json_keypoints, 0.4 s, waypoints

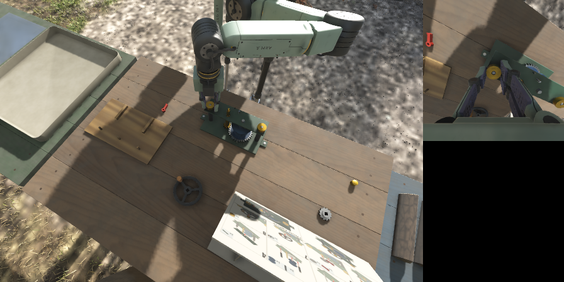R 615 -19 933, 0 -1 -100, -28 96 0, 27. Base. Camera 989 116 1496, -39 -14 -91, -29 96 -2
{"arm": {"points": [615.3, -18.5, 1053.4, 621.7, -41.7, 933.5, 608.5, 3.5, 933.3]}, "base": [0.0, 0.0, 0.000]}

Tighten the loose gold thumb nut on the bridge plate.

{"arm": {"points": [616.2, -18.3, 1053.4, 610.0, -26.7, 933.5, 622.0, -10.6, 933.4]}}
